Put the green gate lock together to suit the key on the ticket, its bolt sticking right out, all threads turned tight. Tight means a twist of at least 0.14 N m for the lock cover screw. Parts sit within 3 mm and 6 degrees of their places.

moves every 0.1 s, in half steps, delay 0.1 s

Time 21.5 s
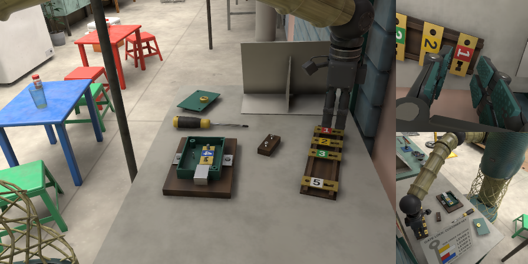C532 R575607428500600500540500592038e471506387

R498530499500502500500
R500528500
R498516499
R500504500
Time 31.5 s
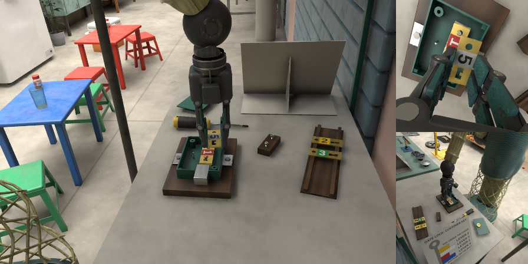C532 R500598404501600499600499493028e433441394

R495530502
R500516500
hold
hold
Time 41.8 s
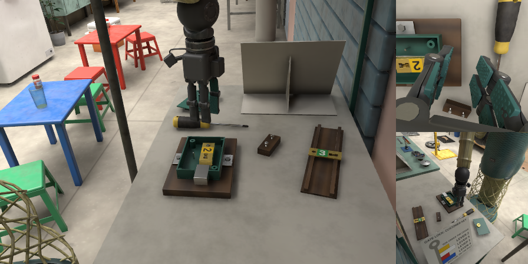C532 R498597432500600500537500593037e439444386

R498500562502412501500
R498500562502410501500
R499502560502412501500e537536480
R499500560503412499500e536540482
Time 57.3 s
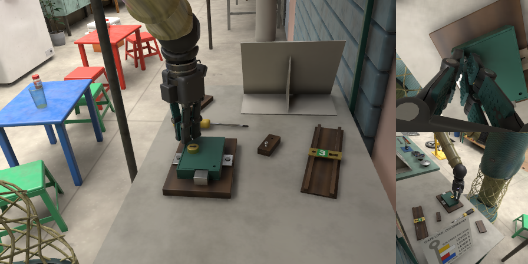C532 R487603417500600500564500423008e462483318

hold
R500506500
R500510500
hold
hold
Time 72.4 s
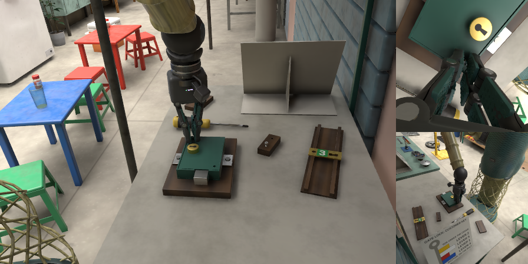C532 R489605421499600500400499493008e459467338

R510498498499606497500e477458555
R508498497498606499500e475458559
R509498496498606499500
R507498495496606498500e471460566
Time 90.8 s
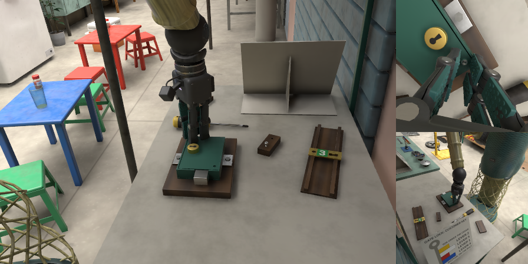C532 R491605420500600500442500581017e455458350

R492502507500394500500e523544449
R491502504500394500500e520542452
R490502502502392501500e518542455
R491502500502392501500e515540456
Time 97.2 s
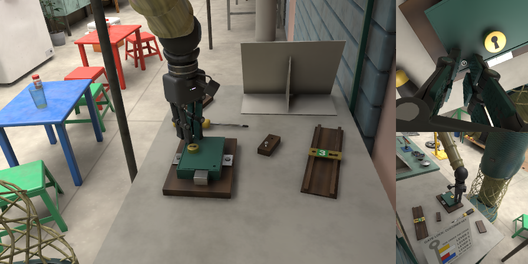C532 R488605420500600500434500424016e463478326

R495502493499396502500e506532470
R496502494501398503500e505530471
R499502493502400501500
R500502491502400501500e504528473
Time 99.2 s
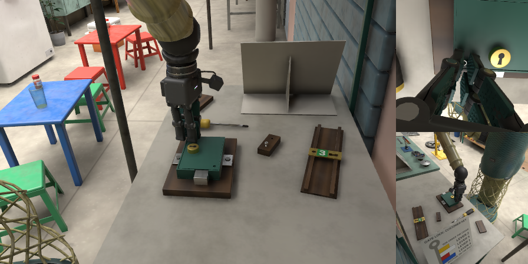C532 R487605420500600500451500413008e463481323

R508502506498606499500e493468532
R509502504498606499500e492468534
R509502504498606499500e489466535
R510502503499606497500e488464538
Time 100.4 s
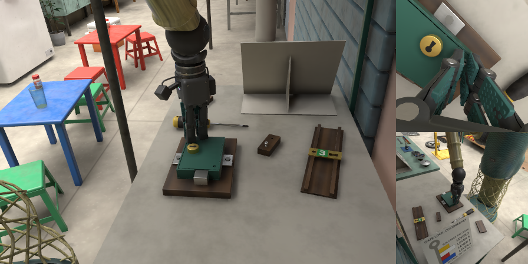C532 R492605419500600501490499600008e453456352

R499502493497606501500e470462570
R499502493497604501500e470468570
R500502496498570499500
R501502498498528499500
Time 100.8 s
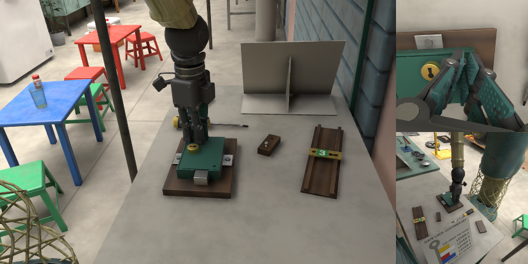C532 R491605417500600501554500584008e449450363

R502502501
hold
R502502501500496500510
R503502504500462500508
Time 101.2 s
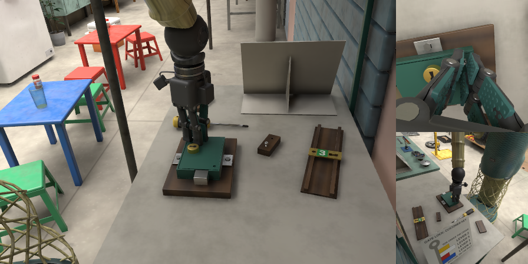C532 R491605417500600500559500581008e448449365

R503502508500420500500e526526448
R502502510502396501500
R500502509502390501500
R497502510502390501500e532544436
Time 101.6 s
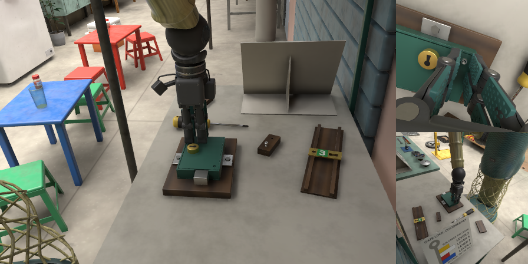C532 R492605419500600500503500600016e451453357

R497502510502394501500e529546436
R498502508502394501500e527548442
R495502506502394501500e523546449
R492502507500392500500e521544453
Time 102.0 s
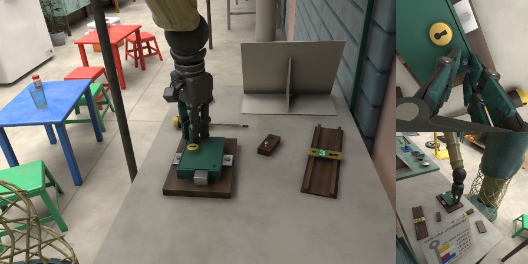C532 R491605421500600500422500563016e458465341

R490502506500394500500e519542458
R490502502502394501500e517540462
R491502500501394503500e515538461
R491502500502396501500e513538464
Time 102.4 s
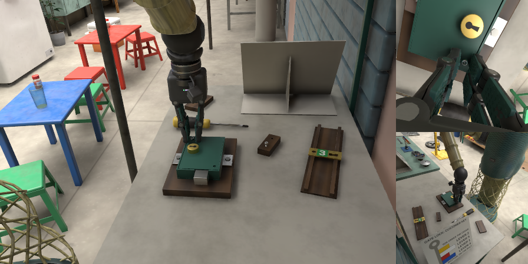C532 R489605421500600500401500487016e461473332

R490502497502394501500e511536465
R491502496500392500500e509534469
R494502495500394500500e507534468
R495502493501396503500e507532468
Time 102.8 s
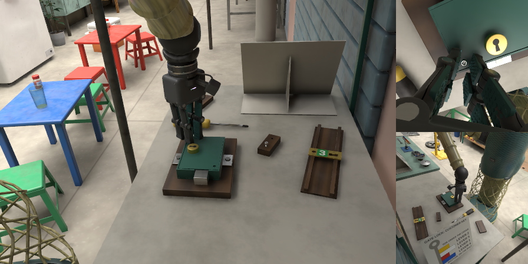C532 R488605421501600500433500426016e463478326

R496502491501398503500e506530470
R497502492502400501500e504528473
R499502493502398501500
R500502491500398500500e503526477
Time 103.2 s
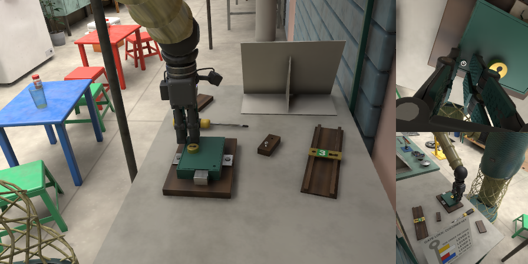C532 R487605418500600500515500401016e464486319

R504502493500398500500e504528479
R503502495501422503500e503520486
R501502498501462503500
R499502502500490500484
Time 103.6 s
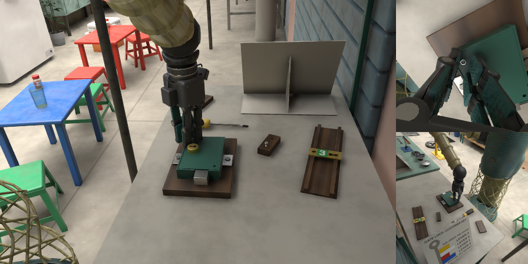C532 R488605417500600500564500423016e464489315

hold
hold
hold
R501502503500524500500
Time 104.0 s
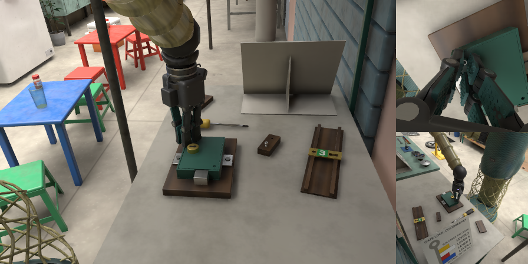C532 R487605417500600500565500424008e464490315

R499502506500566500500e500488513
R498502508498594499500e500484518
R500502509498602499500e498478521
R500502509500602500500e496476525
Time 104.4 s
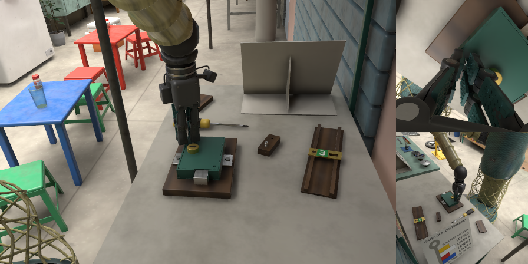C532 R487605419500600500510500401008e464486319

R502502510500604500500e496474527
R504502509497604501500e496474530
R505502507498604499500e496474530
R507502508498606499500e495470529
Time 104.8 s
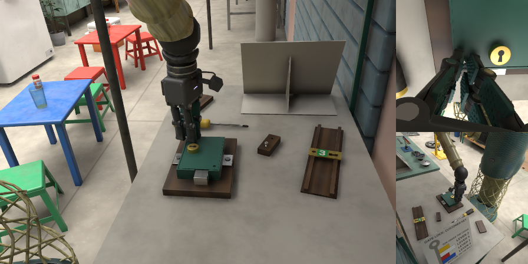C532 R487605420500600500445500416008e463482323

R508502506498608499500e494468535
R509502504498608499500e492466534
R510502503498608499500e489466535
R511502501500608500500e487464536
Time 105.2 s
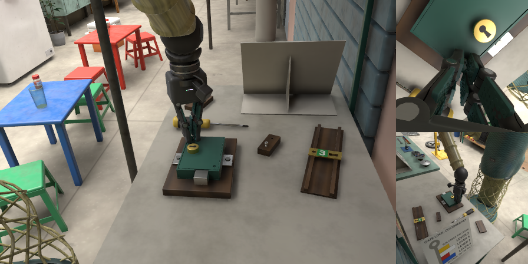C532 R489605421500600500402500483008e462475330

R510502498498608499500e486462538
R510502498498606499500e487462540
R509502496498606499500e482458545
R507502495498606499500e480458548
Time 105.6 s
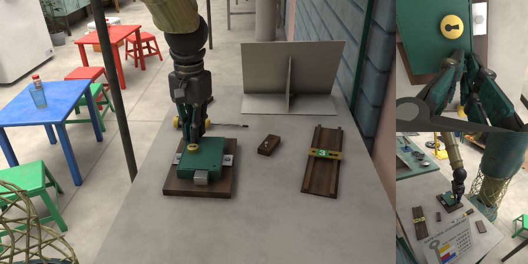C532 R491605421499600501420499560008e460467338

R506502492498606499500e478458554
R504502493496606498500e476458557
R502502492496606500500
R500502491498606499500
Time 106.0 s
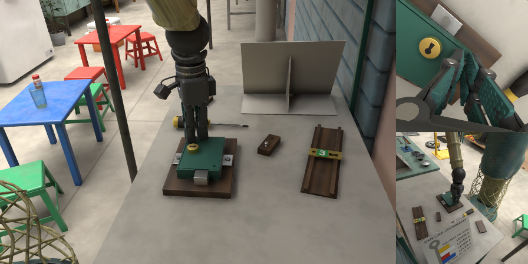C532 R492605419500600500498500600008e454456352

R499502493498606499500e468462569
R498502495497594501500
R499502497497552501500
R500502500500516500500
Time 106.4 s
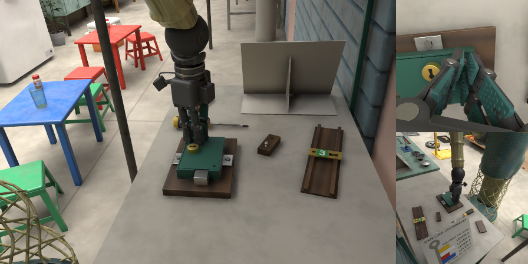C532 R491605417500600500556500583008e449450362

hold
hold
R502502505500450500510
R504500511500400500508e531534437
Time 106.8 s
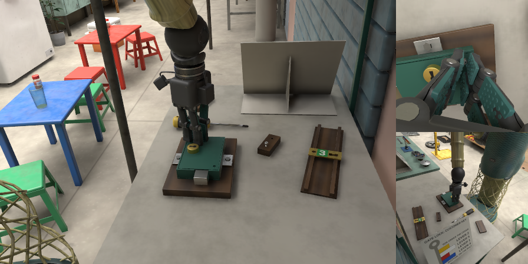C532 R491605417500600500555500584008e448450363

R502502510502384501500e537544425
R501502507502392501500e533544434
R501502507500432500500
R500502504500476500484
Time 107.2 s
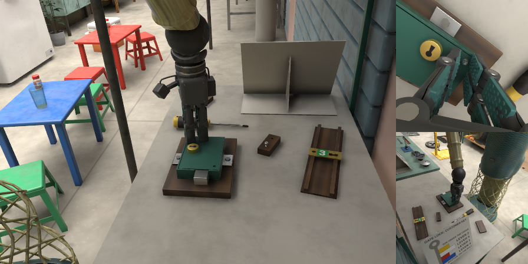C532 R492605419500600500479500598016e454457350

hold
R500502500
hold
R500502500500508500500
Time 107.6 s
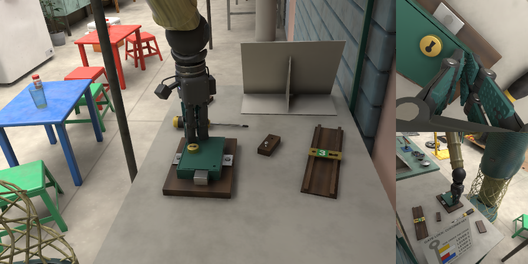C532 R492605420500600500474500597008e455459348

R500502496500550500500e489484521
R499502493500594500500
R497502492498614499500e470460570
R497502492497608501500
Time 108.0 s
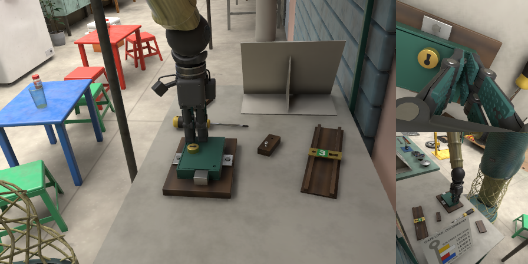C532 R492605418500600501521499598008e453455353

R497502496497568501500
hold
R499502502500504500500
hold
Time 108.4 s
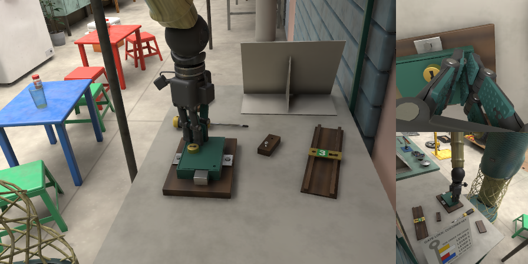C532 R491605417500600500559500581008e449450363

hold
R501502503500500500510
hold
hold
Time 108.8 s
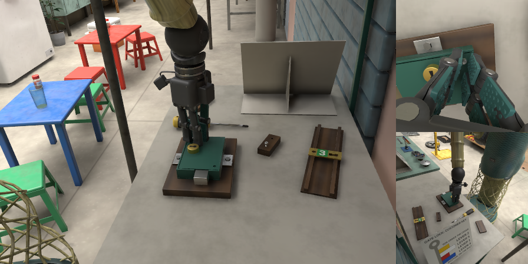C532 R492605417500600500559500581017e448450363

hold
R500500500
R500488500
R504472500
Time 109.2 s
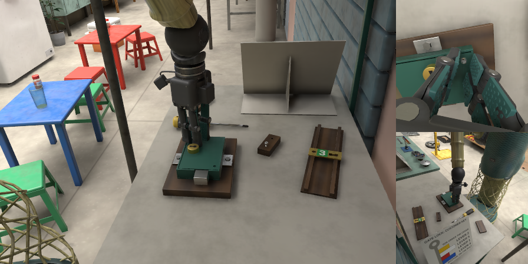C532 R492604417500600500559500581018e448449363

R531460500
R564460498500498500506e512512463
R599478498500496500500e532538462
R624496497500496500500e545558473
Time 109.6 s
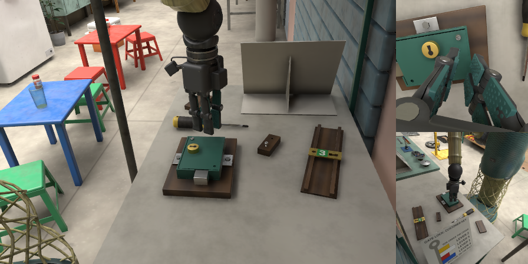C532 R501597417500600500558500582023e448449358

R631502496500496500500e548568484
R624504497500496500500e545568491
R597516497
R565532499501498498500
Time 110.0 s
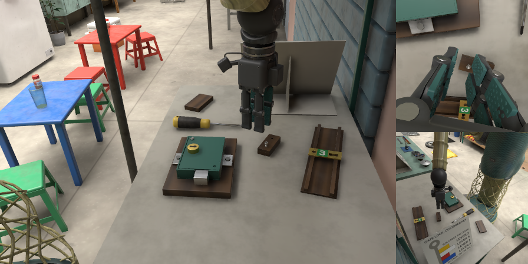C532 R529597415499600500556501583024e458463353

R530536502
R506528501
R499514502
hold
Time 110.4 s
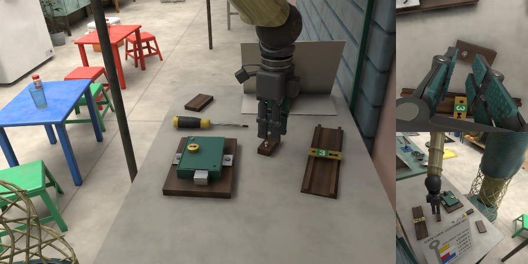C532 R535604415499600500555500583024e463472355

R500502500
hold
R498502499
R500510500
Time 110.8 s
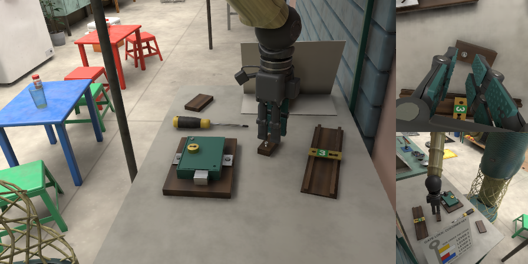C532 R535604415500600500555500584024e463472355

R499520502
R499528502
R500528500e509518500
R500516500
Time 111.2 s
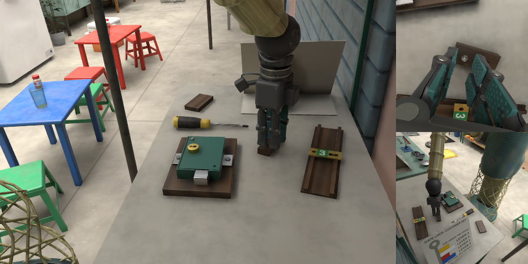C532 R535609415500600500555500584024e464474356

hold
hold
R499500502500500500476
hold
